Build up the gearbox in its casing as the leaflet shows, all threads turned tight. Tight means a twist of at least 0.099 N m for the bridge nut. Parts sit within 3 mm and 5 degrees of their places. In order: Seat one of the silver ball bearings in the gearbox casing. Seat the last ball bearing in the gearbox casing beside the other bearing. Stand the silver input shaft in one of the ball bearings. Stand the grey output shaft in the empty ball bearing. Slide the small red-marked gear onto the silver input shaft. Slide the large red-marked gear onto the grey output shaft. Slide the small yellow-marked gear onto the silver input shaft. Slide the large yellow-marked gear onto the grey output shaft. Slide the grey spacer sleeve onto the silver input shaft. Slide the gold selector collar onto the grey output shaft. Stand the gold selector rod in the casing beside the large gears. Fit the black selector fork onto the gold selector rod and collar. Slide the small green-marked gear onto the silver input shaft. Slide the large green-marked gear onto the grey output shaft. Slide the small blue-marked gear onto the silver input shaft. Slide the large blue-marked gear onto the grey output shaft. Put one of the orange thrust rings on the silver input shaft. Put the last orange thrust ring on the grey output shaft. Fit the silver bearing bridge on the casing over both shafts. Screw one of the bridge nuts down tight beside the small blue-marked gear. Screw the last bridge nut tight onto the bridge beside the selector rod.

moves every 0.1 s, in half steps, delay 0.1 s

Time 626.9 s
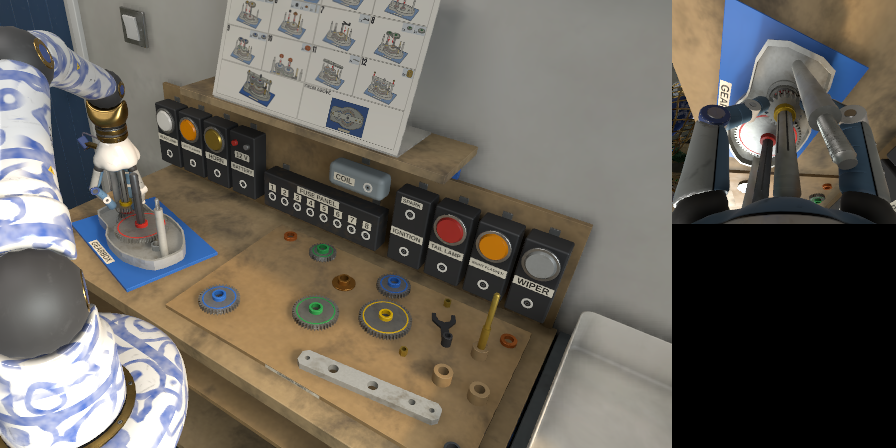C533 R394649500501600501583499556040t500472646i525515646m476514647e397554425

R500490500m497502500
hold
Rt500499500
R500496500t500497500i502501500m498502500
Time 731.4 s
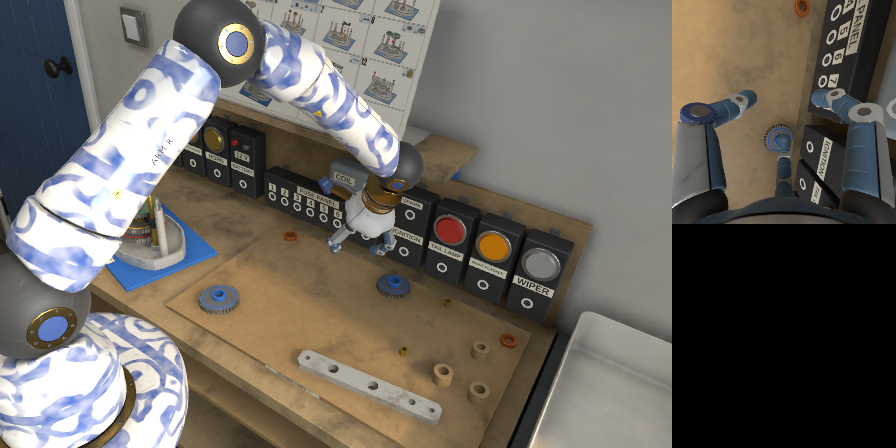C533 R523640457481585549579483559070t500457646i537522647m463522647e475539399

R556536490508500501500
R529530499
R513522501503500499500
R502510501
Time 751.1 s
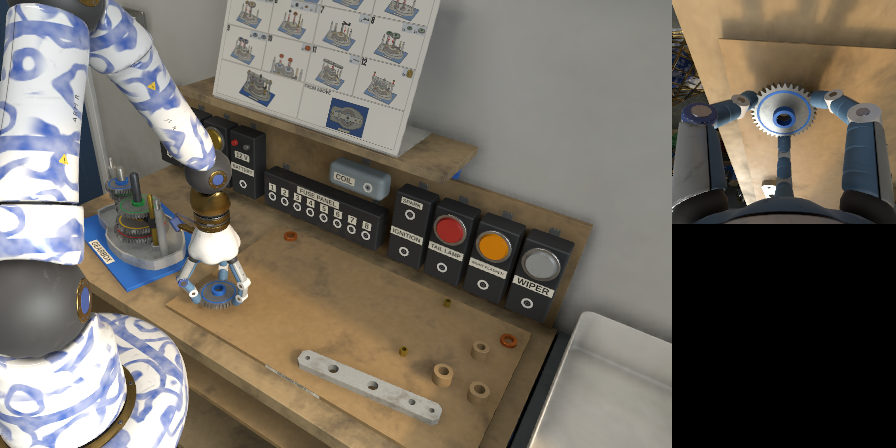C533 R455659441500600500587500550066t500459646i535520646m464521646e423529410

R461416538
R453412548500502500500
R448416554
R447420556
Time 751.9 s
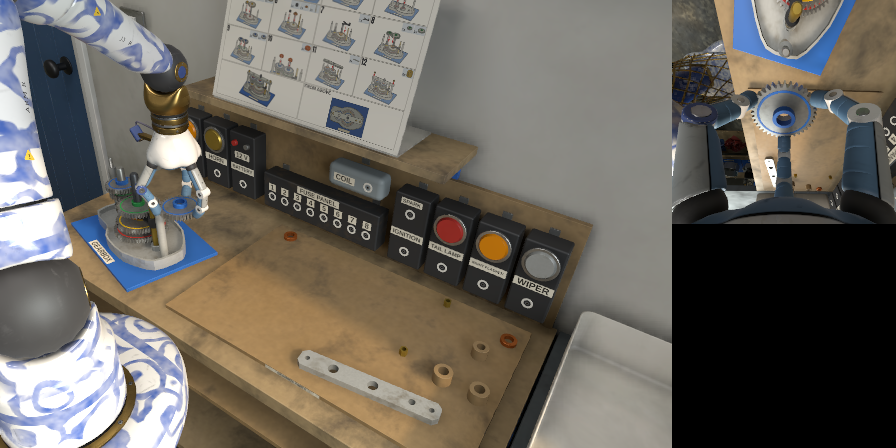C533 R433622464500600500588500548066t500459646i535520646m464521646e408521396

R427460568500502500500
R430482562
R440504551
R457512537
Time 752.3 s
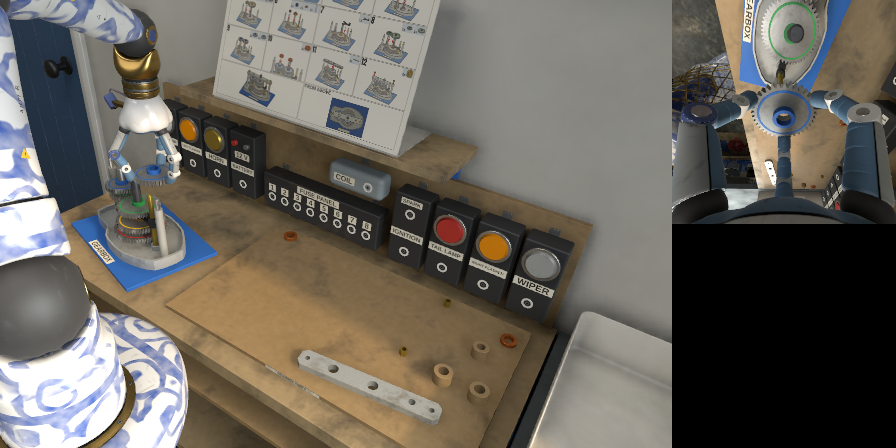C533 R418618477501600499588500547066t500459646i535520646m464521646e402527402

R474512522
R489506511
R497502503
hold
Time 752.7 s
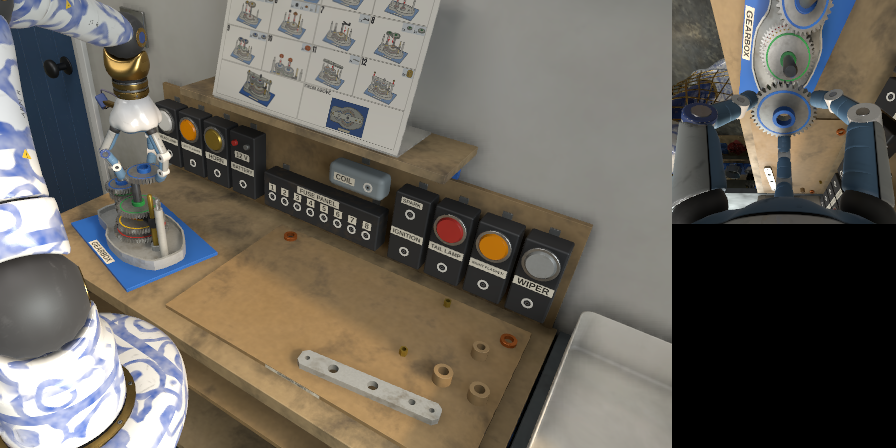C533 R415620480501600500588500547066t500459646i535520646m464521646e401530405

R500498500
hold
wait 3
R491498507
R481500516
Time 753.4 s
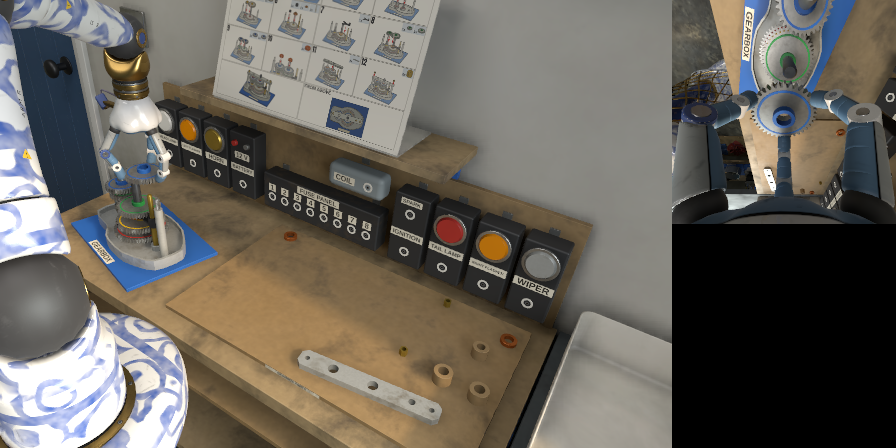C533 R414620481500600500588500547066t500459646i535520646m464521646e401530405

R471500525
R466502530i481491495m518488495
R472504526
R481508516
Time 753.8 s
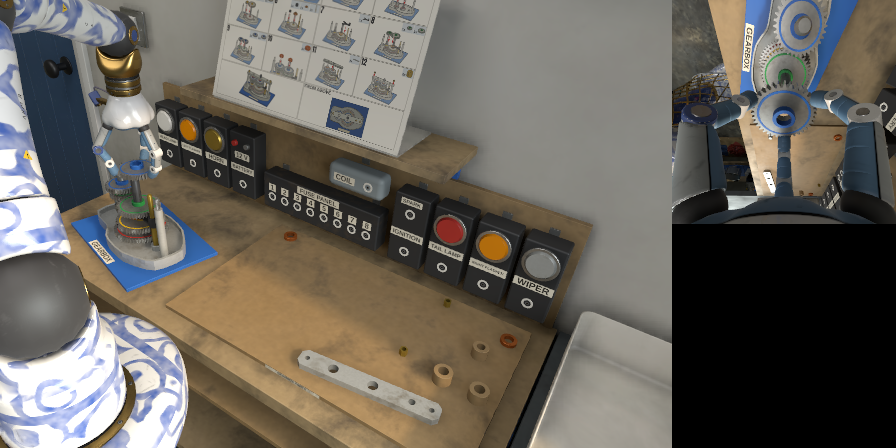C533 R409620486500600500588500547066t500459646i535520646m464521646e399533408

R491508507
R497508503
R500508500
R501508498
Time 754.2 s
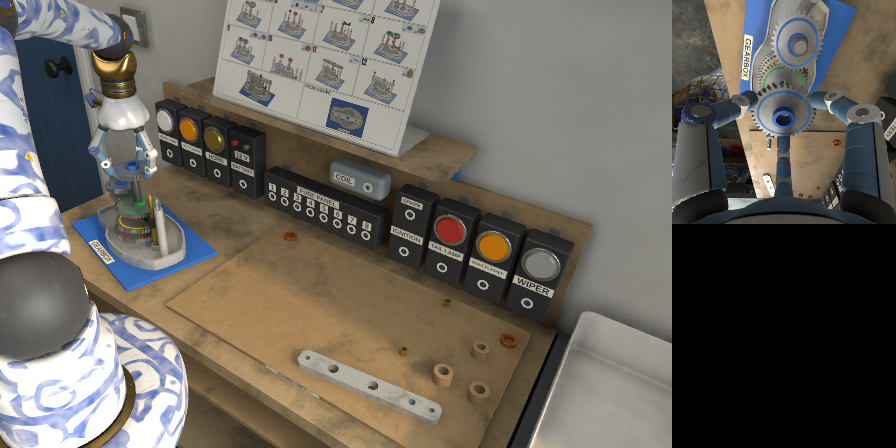C533 R406623488500600500588500547066t500459646i534521646m464520646e398536411

R501508498i483490495m519489494
R500512500
R500522500
R500530500
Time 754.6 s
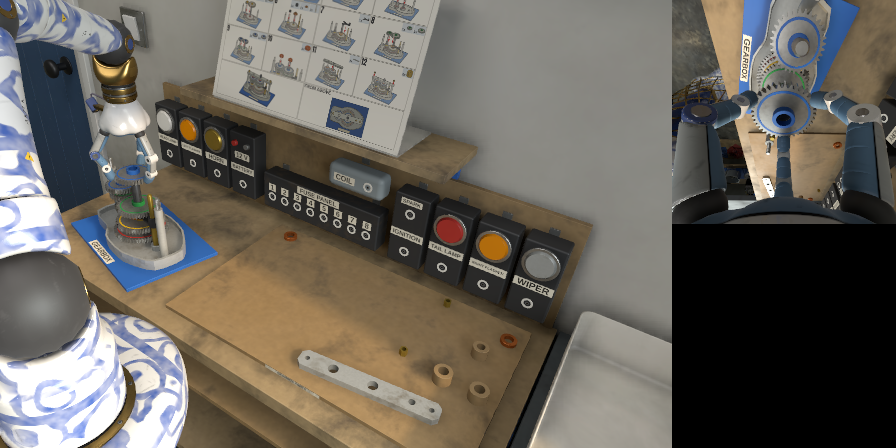C533 R406625488500600500588500547066t500459646i534521646m464520646e397537411

R501538498e487516510
R501544498e487518512
R499538497e494514510
R500524500
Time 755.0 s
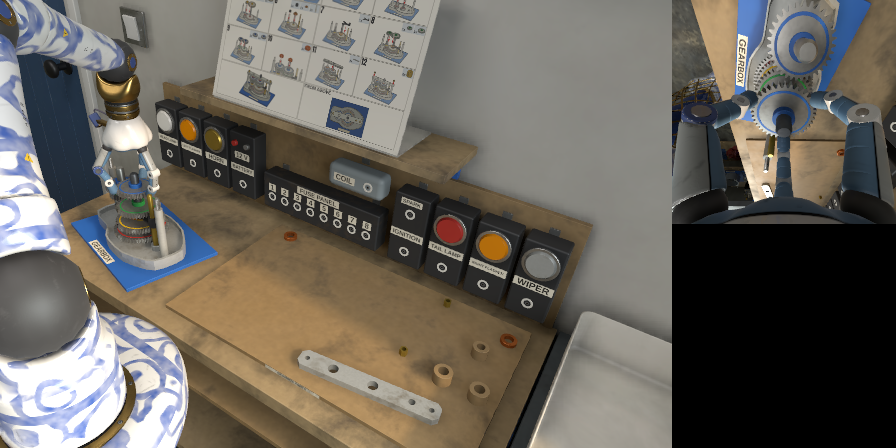C533 R406635488500600500588500547066t500459646i535521646m464520646e395540414

R501514498
R501508498
Ri483489495m520490494
R500498500
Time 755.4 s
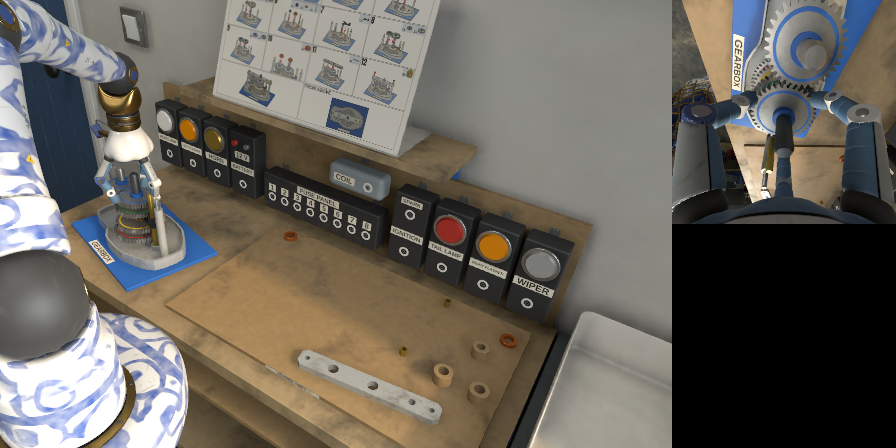C533 R406639488500600500588500547066t500459646i535521646m464520646e395541415

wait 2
R500498500t500511498i487492497m514492497
Rt500504499i495497499m505497499
R500496500t500499500i501500500m499500500
R500492500t500499500i501501500m499501500
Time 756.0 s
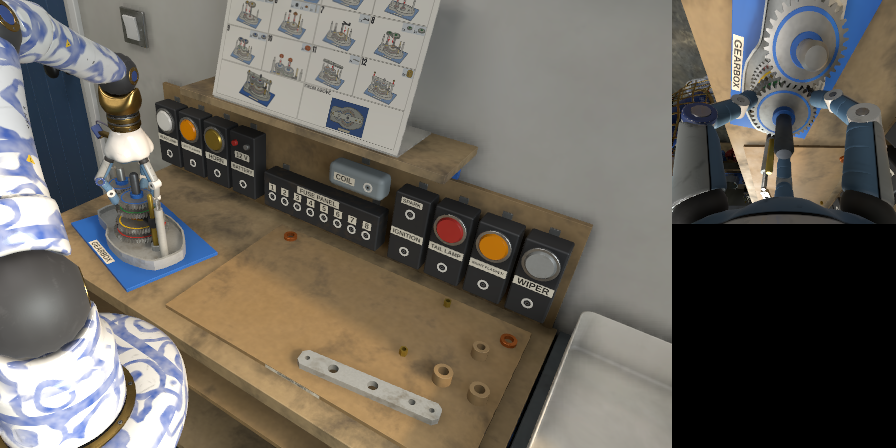C533 R406639488500600500588500547067t500458646i536520646m464521646e395541415

R501478498t500498500i501501500m499501500
R501464498t500498500i502501500m499501500
R500460500i503502500m498501500
R500466500
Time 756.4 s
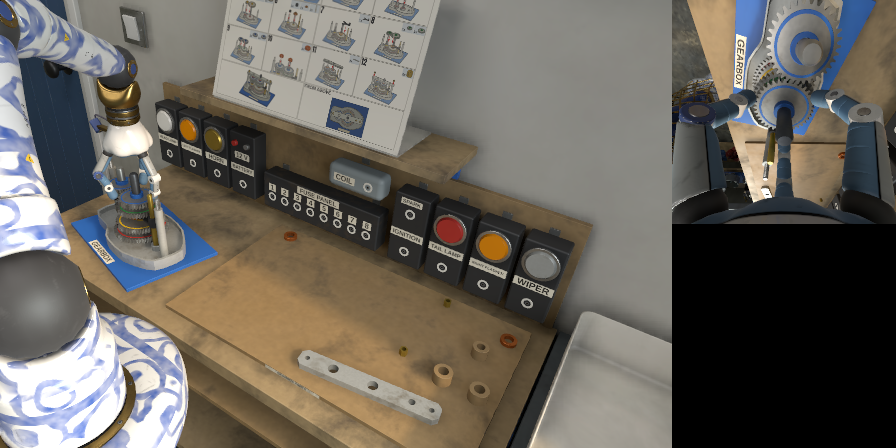C533 R406634488500600500588500547071t500456646i537521646m462522646e396540413

R500480500t500499500
hold
hold
hold
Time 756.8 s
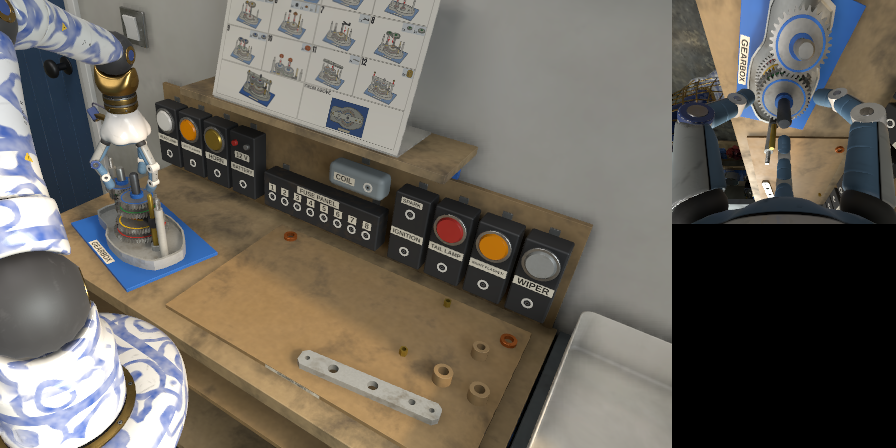C533 R406630488500600500588500547075t500455646i539523646m461523646e396538412

Rt500498501i502501501m498501501
Rt500489503i509505503m490505503
Rt500478503i520512503m480512503
Rt500473500i526515499m474515499
Rt500478498i522513497m478512497
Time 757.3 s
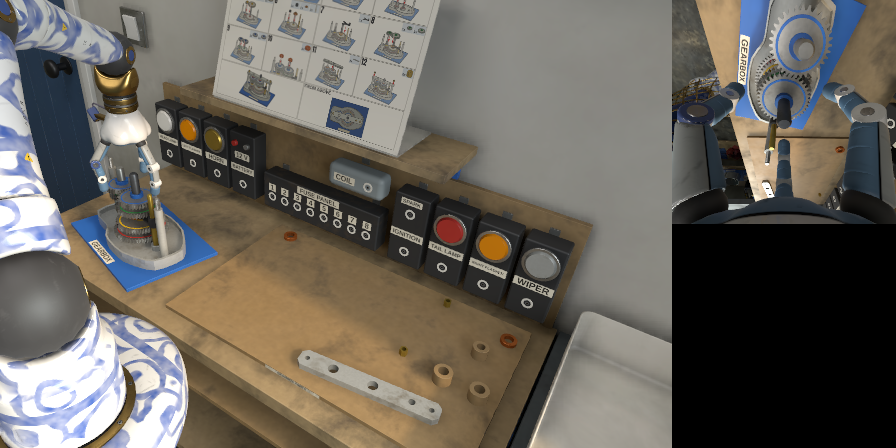C533 R406630488500600500588500547119t500433650i558534650m442534650e396538412

Rt500485497
Rt500491498
Rt500496499
Rt500500499
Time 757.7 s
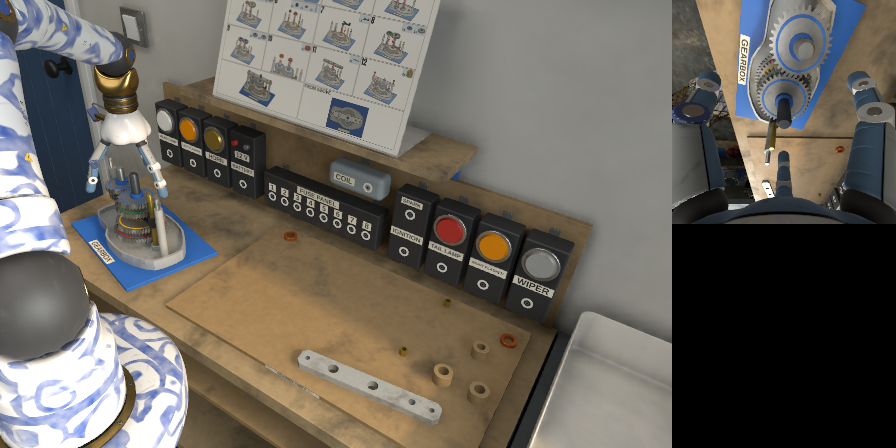C533 R406630488500600500588500547142t500417647i571541647m429540647e396538412

R500490500t500512500i495497500m505498500
R503472499t500513500i490494500m510495500
R511454500506498502500t500511500i490494500m510495500
R528442500511496504500t500507500i491495500m509495500
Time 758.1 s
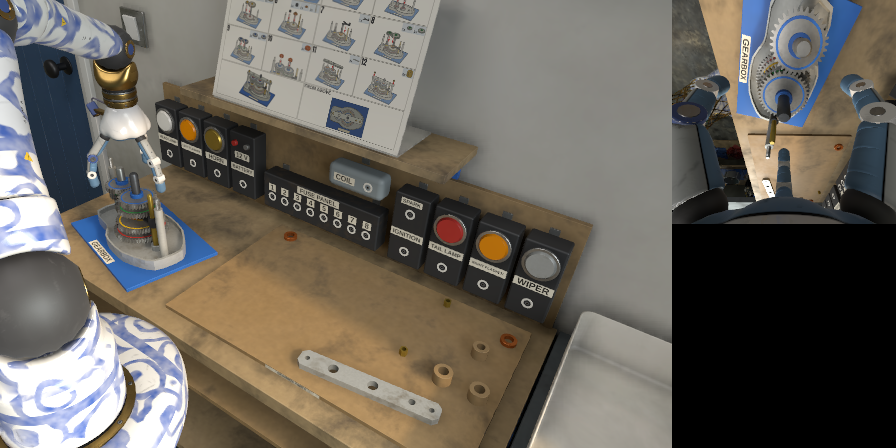C533 R407624488500600502588499548125t500430647i561536647m438536647e398535410

R554452500516494504500t500506500i491495500m509495500
R581478502517494505500t500505500i491495500m509495500
R597506505519494506500t500505500i491495500m509495500
R602524504521494506500t500506500i491494500m509495500
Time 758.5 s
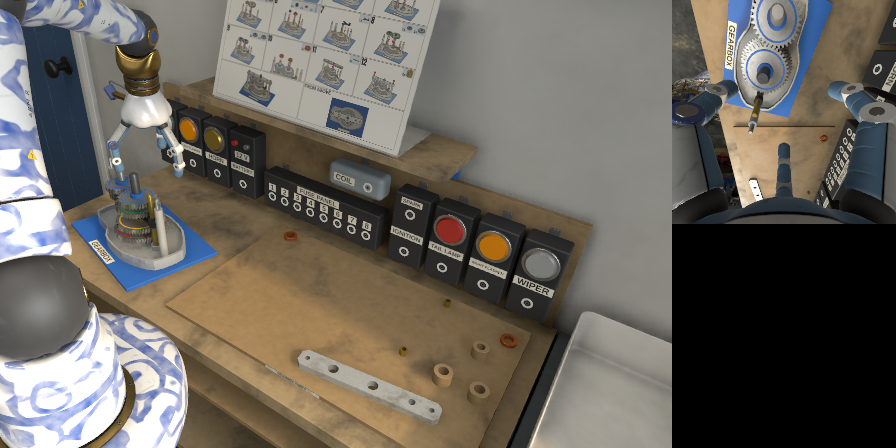C533 R423619489495599514586497551104t500438647i551530647m449530647e407528406

R601534502521492506500t500507500i491494500m509494500e552492506
R600538504519492506500t500508500i490494500m509494500
R598538503520494504500t500508500i496498500m508495499
R598538503522494505500t500508500i496498500m504498500
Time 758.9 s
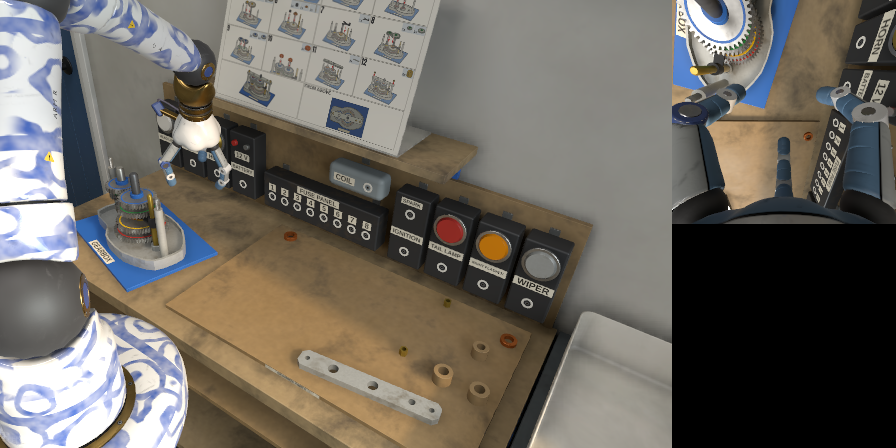C533 R441626490490596527583493555084t500446647i541523647m458524647e416527407

R598538503522494505500t500508500i497498499m503498499
R598540503522494505500t500504500m502499499
R593546505522494505500t500505499i498499499
R588554507522494505500i495497499m505497499
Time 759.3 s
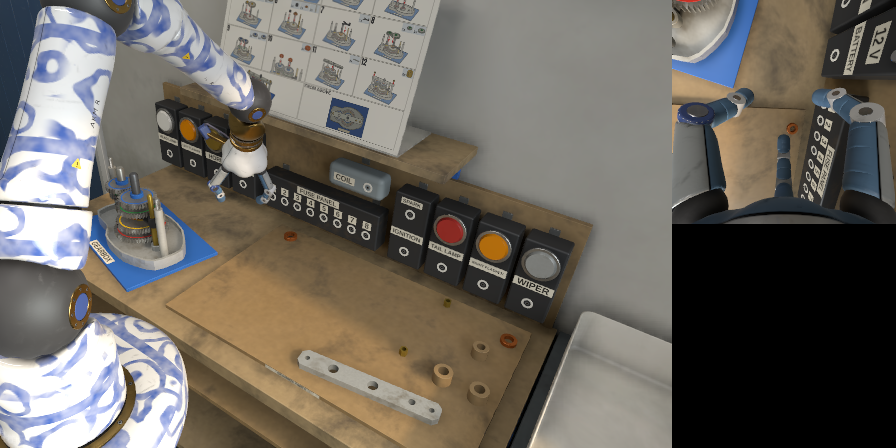C533 R462635491485590541581487557073t500454647i538522646m463521646e432529410

R571562511520494504500t500502500i499500500m500500499e576542524
R544560513516496502500t500501499i500501500m499501500
R521548513512496503500
R508530507
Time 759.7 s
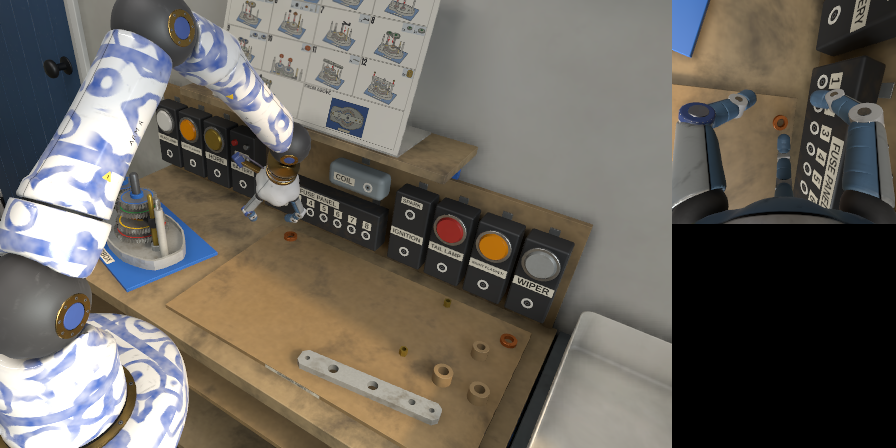C533 R475647494482584551579482558069t500457646i536521646m464521645e448538415

R500516504
R497508503
hold
hold
